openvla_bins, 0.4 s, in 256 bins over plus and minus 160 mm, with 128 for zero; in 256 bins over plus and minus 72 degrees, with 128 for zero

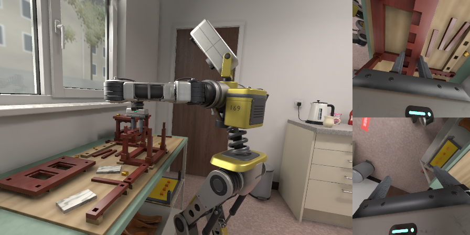R 322 -31 1252, -5 99 13, -87 2 -49, 110. L -221 71 939, -5 99 12, -97 -8 23, 34. Base. Camera 357, 5 -99 -13

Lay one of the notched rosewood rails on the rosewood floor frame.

128 128 128 128 128 128 255 126 171 133 128 128 128 0 128 128 128
